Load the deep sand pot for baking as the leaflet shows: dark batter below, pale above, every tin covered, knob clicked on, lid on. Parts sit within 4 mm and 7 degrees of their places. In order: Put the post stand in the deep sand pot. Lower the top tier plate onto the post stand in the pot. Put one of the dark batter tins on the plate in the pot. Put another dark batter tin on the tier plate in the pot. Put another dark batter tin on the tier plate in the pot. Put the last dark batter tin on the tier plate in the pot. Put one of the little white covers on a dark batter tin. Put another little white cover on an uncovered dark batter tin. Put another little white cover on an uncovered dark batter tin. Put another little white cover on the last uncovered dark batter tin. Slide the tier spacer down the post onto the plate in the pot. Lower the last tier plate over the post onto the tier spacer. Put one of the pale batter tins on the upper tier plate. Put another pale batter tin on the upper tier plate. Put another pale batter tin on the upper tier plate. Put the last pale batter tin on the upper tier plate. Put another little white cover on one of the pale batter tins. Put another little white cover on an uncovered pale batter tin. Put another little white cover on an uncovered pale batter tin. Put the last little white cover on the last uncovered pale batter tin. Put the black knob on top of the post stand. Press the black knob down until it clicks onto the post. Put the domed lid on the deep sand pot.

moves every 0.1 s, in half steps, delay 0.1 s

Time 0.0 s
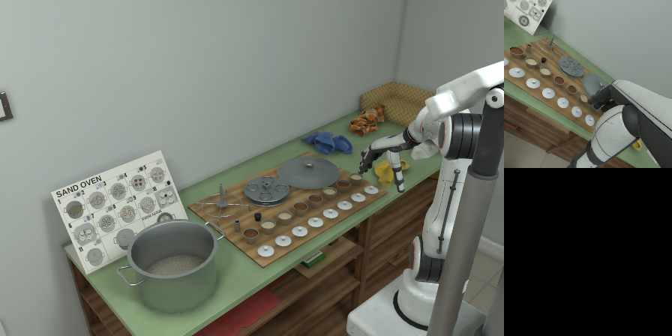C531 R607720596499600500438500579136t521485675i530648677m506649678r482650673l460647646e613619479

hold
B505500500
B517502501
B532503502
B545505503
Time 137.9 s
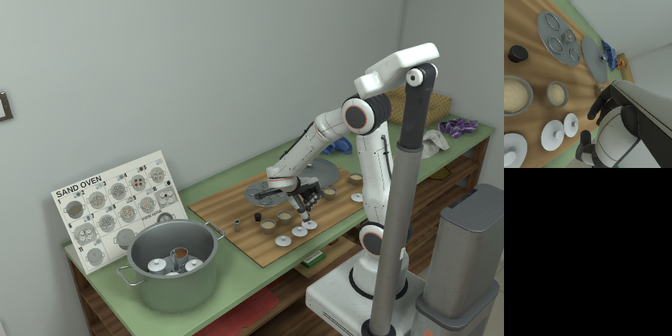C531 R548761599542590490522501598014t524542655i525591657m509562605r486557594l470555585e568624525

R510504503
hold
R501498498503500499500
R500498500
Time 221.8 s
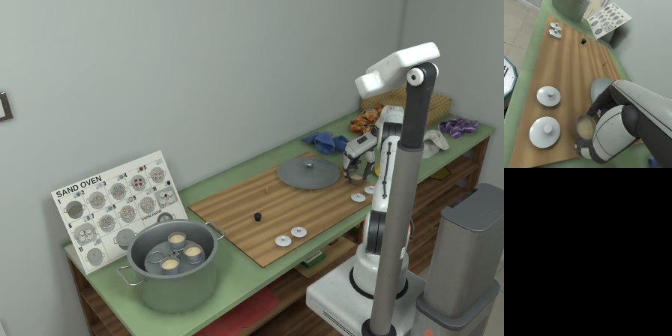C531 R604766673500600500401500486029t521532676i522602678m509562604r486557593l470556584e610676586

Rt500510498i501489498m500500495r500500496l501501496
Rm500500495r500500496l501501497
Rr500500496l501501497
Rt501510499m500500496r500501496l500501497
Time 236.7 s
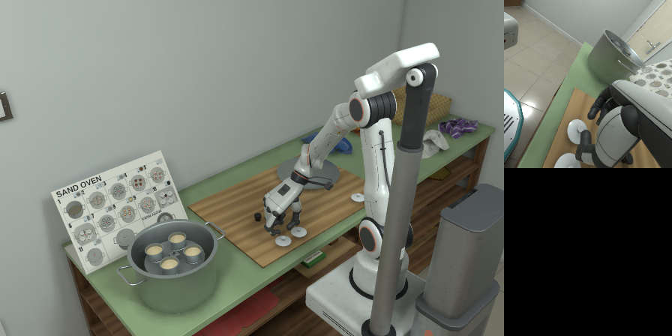C531 R520765579500600500414500449014t524542654i525592656m509562605r486557593l469555585e574626536

R500538500
R503532499
R502520501
hold
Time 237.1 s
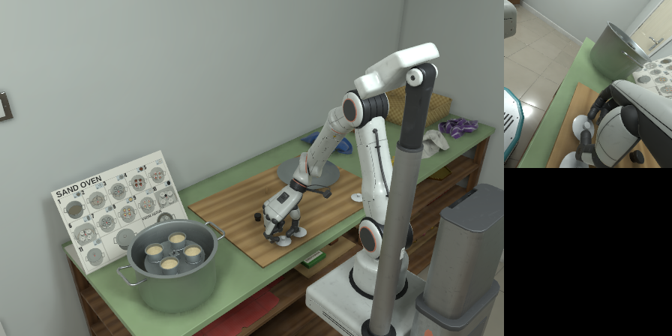C531 R520773579500600499414500449013t524542654i525591656m509562605r486557593l469555585e572628541

R503502499
Rt500503500i500499501
Rt500505500i500497501
hold
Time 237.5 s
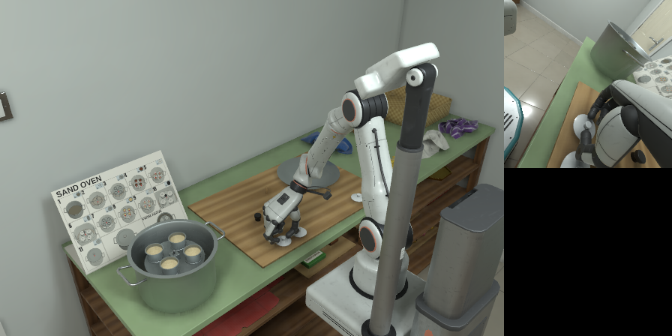C531 R520773579500600500414500449012t524543654i525591655m509562605r486557593l469555585e572628541

Ri500496501
Rt500497500i500496501
Ri500496501
Rt500498500i500496500
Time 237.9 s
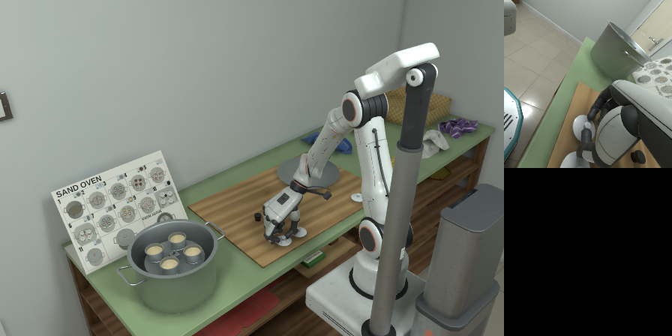C531 R520773579500600500414500449009t524544654i525588656m509561605r486557593l469555585e572628541

Ri500496500
Ri500496501
hold
Ri500496501
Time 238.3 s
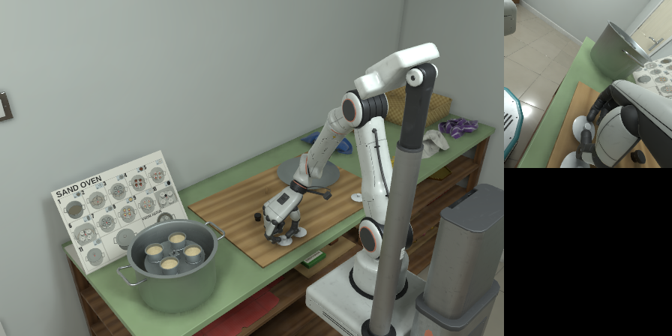C531 R520773579500600500414500449008t524543654i525584656m509561605r486557593l469555585e572628541

Ri500496501
Ri500496501
Ri500496501
Ri500496501
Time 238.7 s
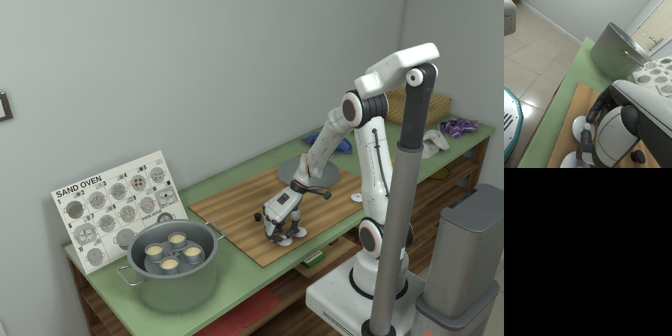C531 R520773579500600500414500449006t524543654i526579656m509561605r486557593l469555585e572628541

Ri500496501
Rt500504500i500501501
Rt500506499i500500499m500500498r500500498l501501498
Rt501507498i501498499m500499495r500500496l501501496
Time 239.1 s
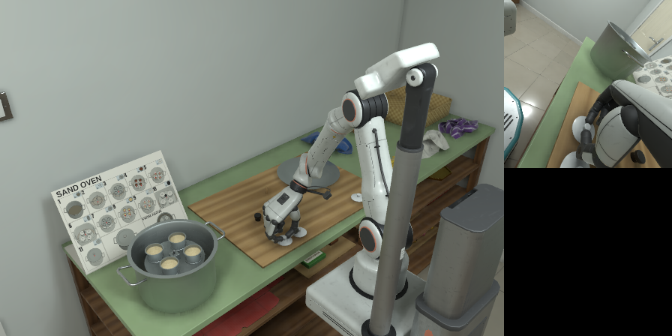C531 R520773579500600500414500449004t524545654i526578656m509561604r486557592l470556583e572628541

Rr500500496
Rm500500495r500500496l501501496
Ri500497499m500500495r500500496l501501497
Rr500500496l501501497
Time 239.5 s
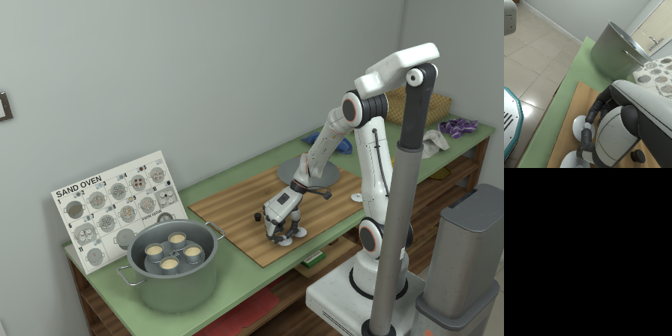C531 R520773579500600500414500449003t524545654i527578655m509561597r486557587l470557578e572628541

R501498498m500500496r499501496l500501497
R499478497m500500496r499501496l500501497
R494450494
R477426483i500496499m500501497r500501496l500501497
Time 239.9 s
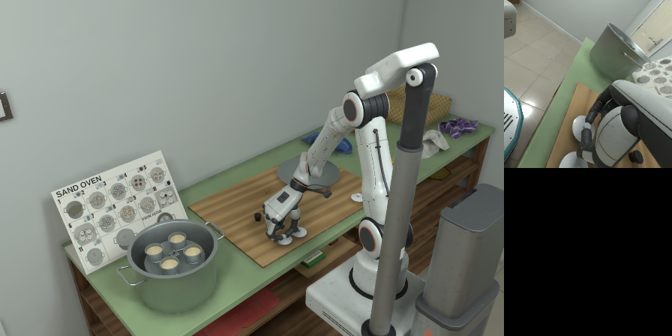C531 R519766578500600500414500449003t524546654i526578656m509561593r486558583l470558575e574626537

R460416470
R443420458i501496498m500502498r500502498l500501498
R433430451
R426440447500502500500m500502498r499502499
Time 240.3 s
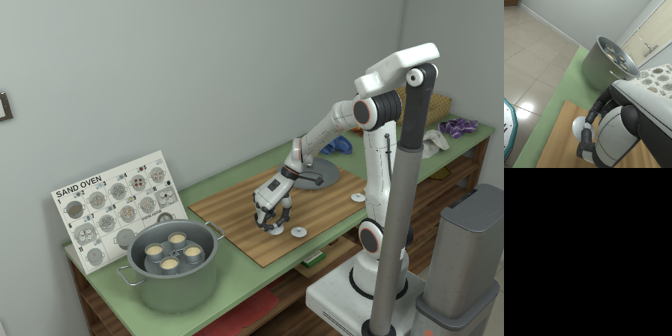C531 R508751570501600501414501449004t524546654i526578656m509563590r486560580l469560573e577622523

R423442445
R421444444
R419446443496502503500
R419454443
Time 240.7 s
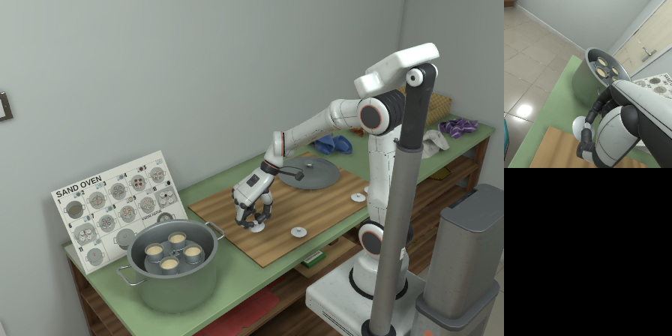C531 R490739558502600501413502450004t524546654i526578656m509564589r485561580l469560572e578620516

R417460443498502504500
R414466441
R412470440
R412476440498502504500
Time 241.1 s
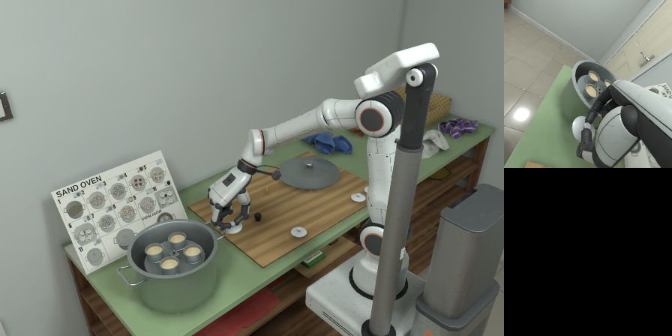C531 R471732546502600500413502451004t524546654i526578656m509564589r485561580l469560572e574621515

R412482440
R410490439500502504500
R416496442
R432498453
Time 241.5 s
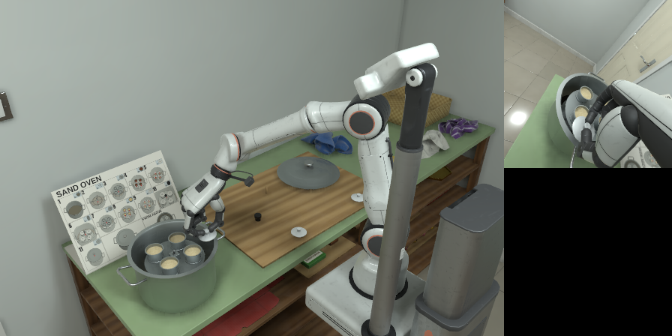C531 R452730532502600501412502452004t524546654i526578656m509564589r485561580l469560572e565623516

R454500467
R475498482
hold
hold
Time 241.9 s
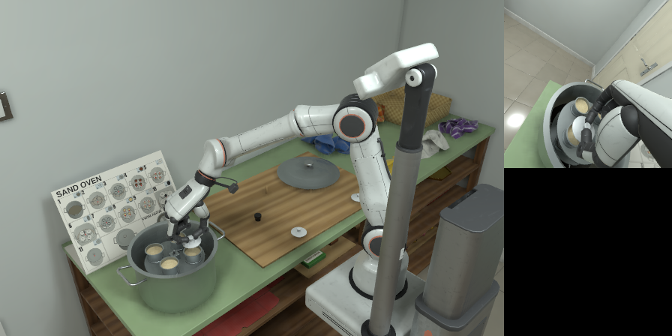C531 R445730528501600500412501452004t524546654i526578656m509564589r485561580l469560572e561624516

R504500502
hold
hold
hold
R504498502
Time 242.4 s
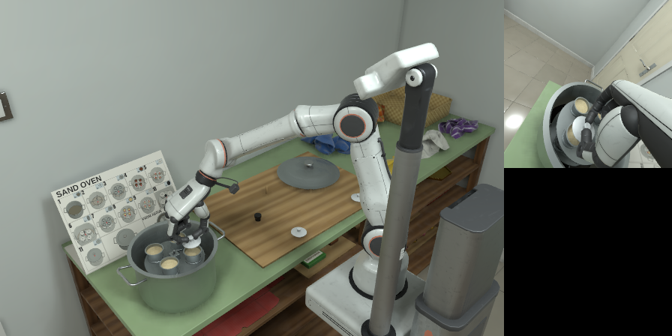C531 R446730528500600500412500452004t524546654i526578656m509564589r485561580l469560572e562624516

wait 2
R502498501
hold
R504508502498500504500
R505526503496500507500
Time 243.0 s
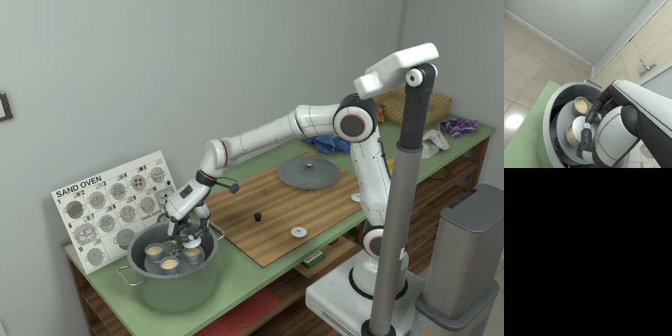C531 R445730528500600500412500452004t524546654i526578656m509564589r485561580l469560572e562624516

R504536505494500508500
R503532504
R504520502
R503510499
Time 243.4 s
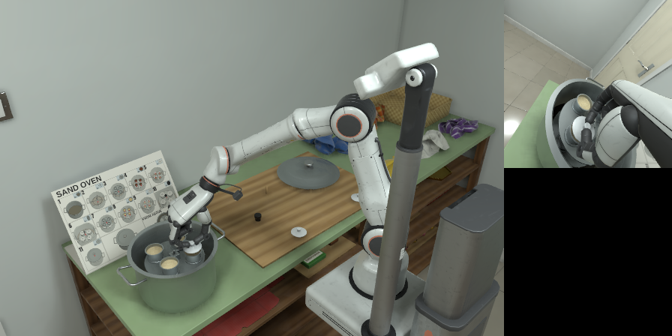C531 R446737529496600497412495452004t524546654i526578656m509564589r485561580l469560572e559625518

R502504501t500502500i500498499
Rt499500500i500499500
Rt500499500i500501500
Rt500498500i500502500
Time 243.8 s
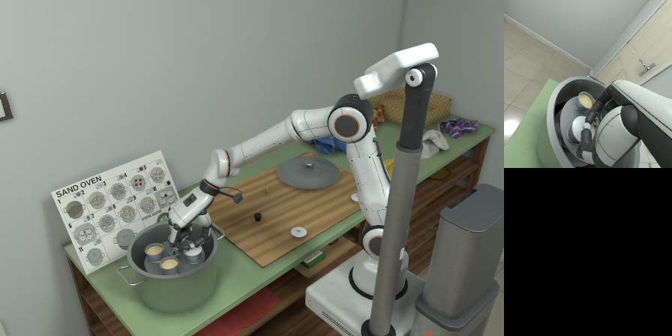C531 R445738529496600497412495452005t524545655i526578657m509564589r485561580l469560572e559625518

Rt501498499i500503499
Rt501497500i500503500
Rt500498500i499507500m500498506r500500504l501497503
Rt500501500i499507500m500497510r500499506l500498504
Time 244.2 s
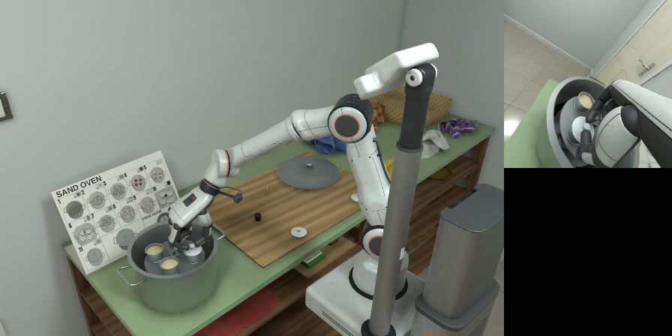C531 R445738529496600497412495452010t525542654i526582656m509564589r485561580l469560573e559625518

Rt500503500m500497511r501495507l501497508
Rt500503500m500500509r500498508l501499505
Rt500502500m500501506r500499507
Rm500500503l501500502
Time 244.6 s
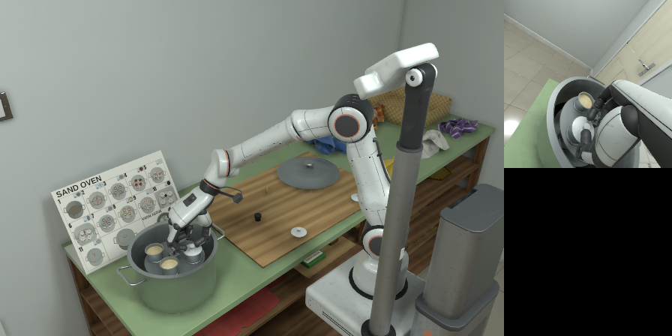C531 R445738529496600497412495452009t525544654i525588656m509561602r486557590l469556580e559625518

Rm499500502r500500503l500500502
Rl500500502
Rm500501501l500500502
R504484502l501500502
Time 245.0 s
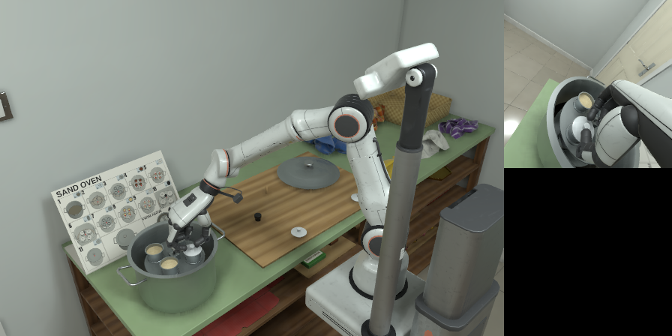C531 R445738529496600497412495452009t525545654i525588656m509561605r486557594l469556583e559625518

R507458504
R527448517
R561462539l500499501
R585482557501500498500t500497500i499503500
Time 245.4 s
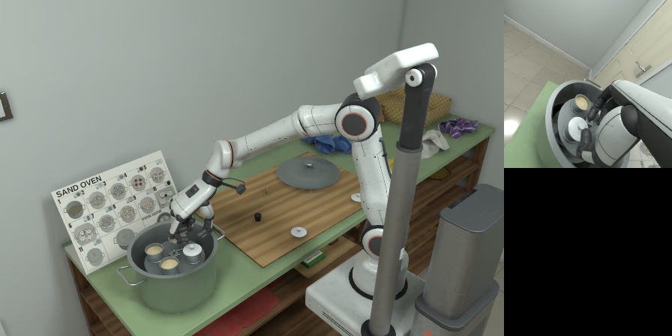C531 R454729535495600497412494452009t525545654i525589656m509562605r486557594l470555585e566622516

R595494564
R595506564
R594516566500498496500
R592524565501498494500
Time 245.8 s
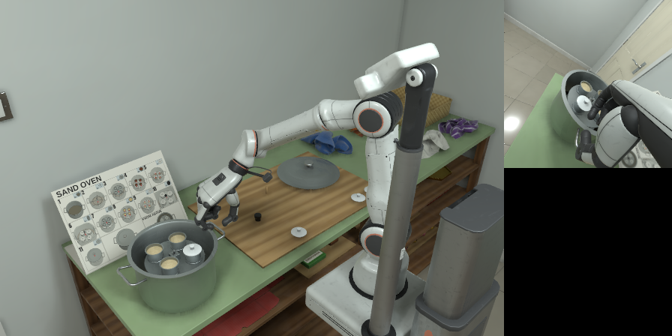C531 R474731549495600498413494452014t525542654i524591656m509562605r486557594l469555585e576621515

R593530563
R591536559501498494500
R590540561
R588544560503498495500
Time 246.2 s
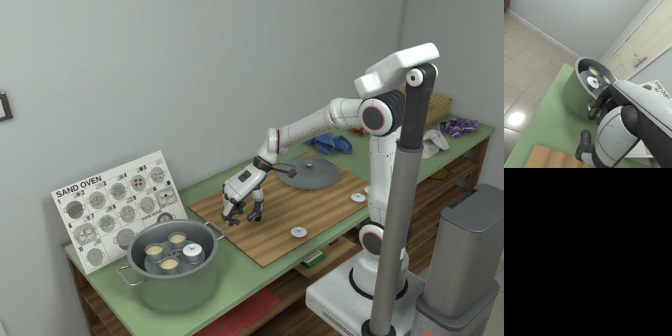C531 R493738562496600498413496451014t525542654i524591656m509562605r486557594l469555585e578620516

R586548559503498495500
R587550558
R586550559501498494500
R587550558
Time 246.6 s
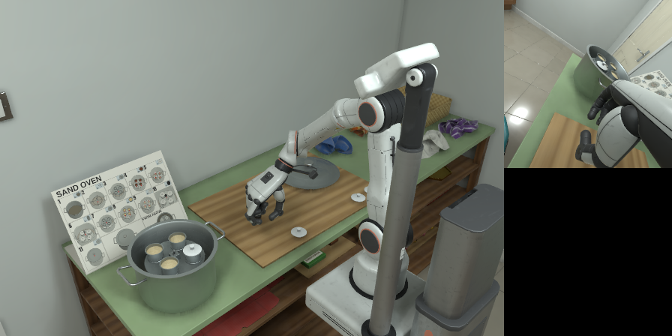C531 R509748573497600499413497450014t525542654i524591656m509562605r486557594l469555585e578622523

R586548559503498495500
R585548557
R583548557
R575544551
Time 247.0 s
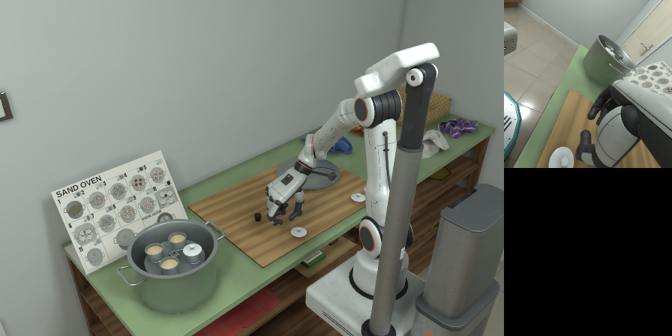C531 R527758585498600499414498450014t525542654i524591656m509562605r486557594l469555585e578624534

R555532536
R536520521
R515508510
R504502502502498496500
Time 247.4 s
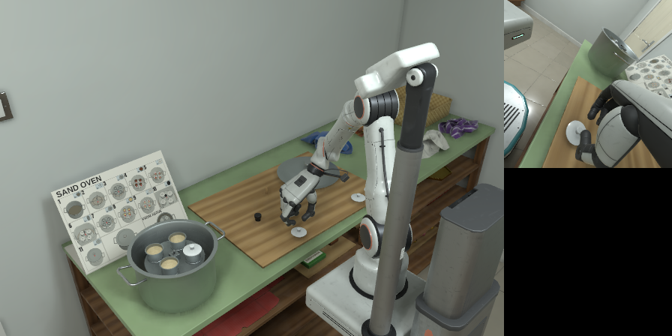C531 R535763591499600500414499450014t525542654i524591656m509562605r486557594l469555585e580627540

R501500498
hold
R501506498
R501520498501500498500
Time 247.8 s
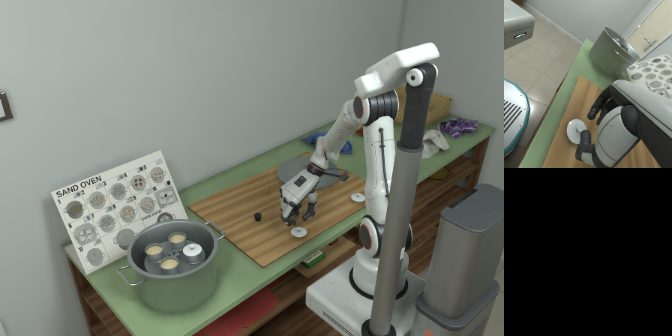C531 R535763591500600500414500449014t525542654i524591656m509562605r486557594l469555585e579627541

R501534498
R500540500
R500536500
R501524498
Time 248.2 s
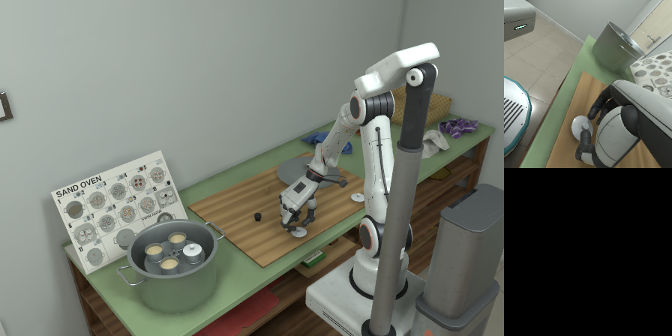C531 R535771591501600500414501449014t525542654i524591656m509562605r486557594l469555585e578629546

R501514498
hold
hold
Rt500505500i500499501
Rt500507500i500497501
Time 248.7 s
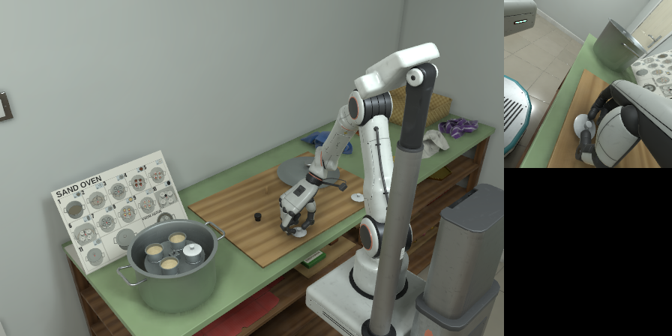C531 R535773591500600500414500449012t525543654i525591655m509562605r486557594l469555585e577630547

hold
R503502499i500496501
Rt500496500i500496501
Rt500496500
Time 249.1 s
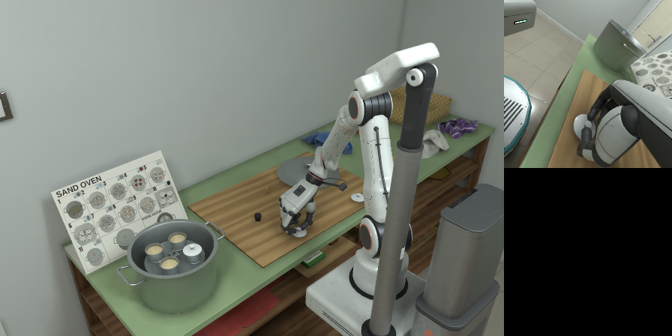C531 R535773591500600500414500449006t525547655i525587656m509562605r486557594l469555585e578630547

Ri500496501
Ri500496501
hold
Ri500496501
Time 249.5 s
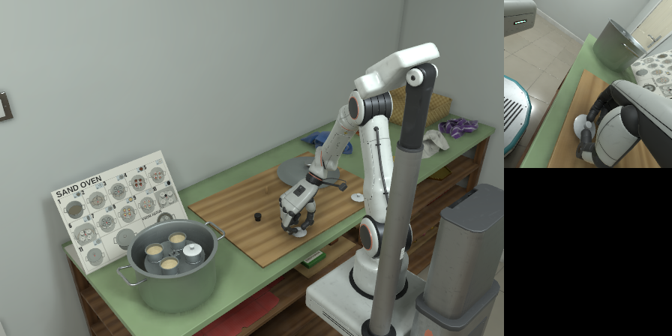C531 R535773591500600500414500449007t524544655i526583656m509562605r486557594l469555585e578630547

Rt500503499i500500501l501500499
Rt500505499i500499500m500500497r500500497l501501497
Rt500506498i500499499m500499495r500500496l501501496
Rt500505499i500497499r500500496l501501496
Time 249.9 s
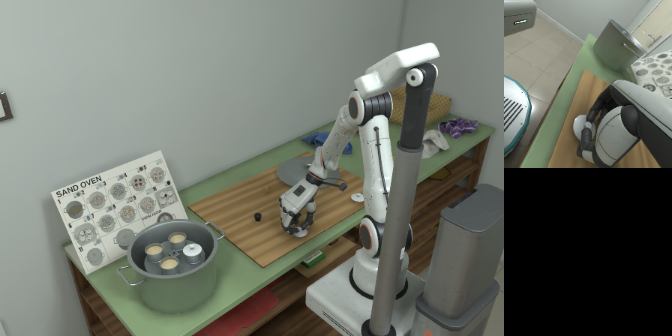C531 R535773591501600500414501449003t524547654i526581655m509562603r486557591l470556582e578630547

Rm500500495r500500496l501501496
Rm500500495r500500496l501501497
Rm500500496r500501496l500501497
Rm500500496r500501496l500501497
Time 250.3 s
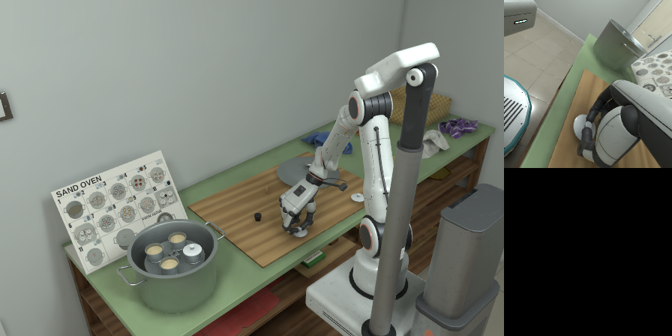C531 R535773591501600500414501449002t524548654i526581655m509561596r486557586l470557578e578630547

Rm500500496r500501496l500501497
R501498498m500500496r500501496l500501497
R501476498m500501496r499501497l500501497
R495450497
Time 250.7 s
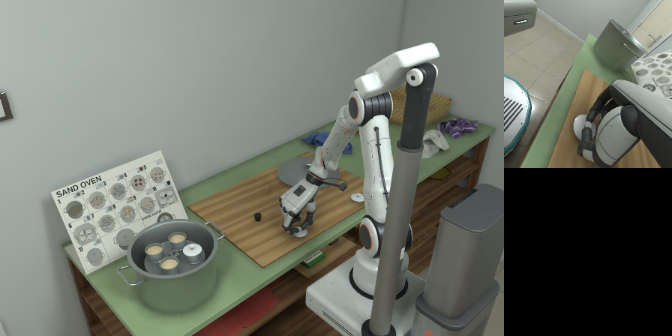C531 R535771591501600500414501449002t524548654i526581656m509562591r486559581l469559574e578629546

R474428489t501504499i501496499m500502498r499502498
R451420476
R432428466
R419440461
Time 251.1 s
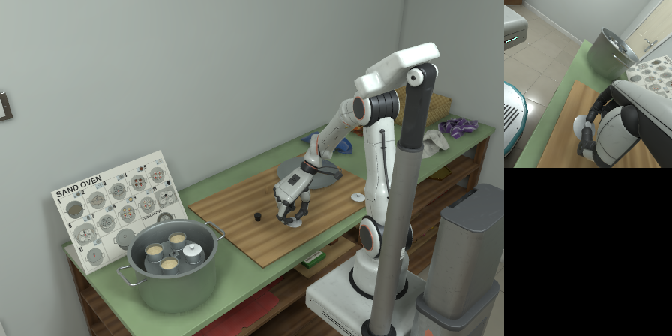C531 R526756587501600501414501449003t524548654i526581656m509564589r485560580l469559572e578624533

R413452459499502502500
R412454458
R412454458t500505498i500496498r500501499
R411456459
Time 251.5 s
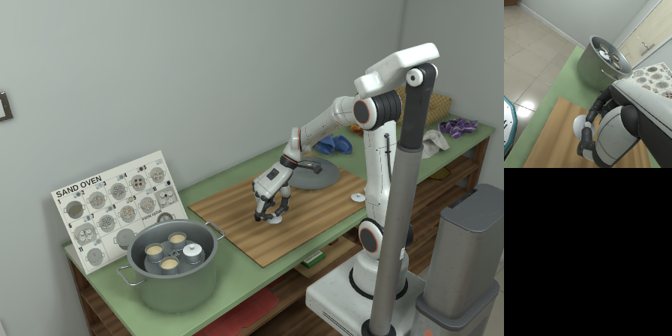C531 R507745578502600501414502449003t524548654i526581656m509564589r485560580l469559572e576622525

R411456459499502502500
R412458458
R409458458500502504500
R409464458
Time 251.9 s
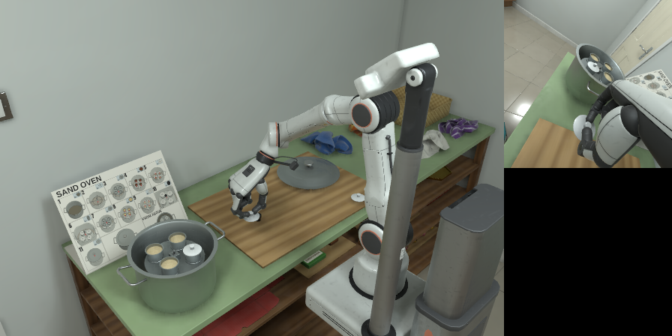C531 R487737569502600501413502450002t524549654i526581656m509564589r486561579l469559572e573622522

R405468457
R404472456498502504500
R404476456
R405482457500502504500
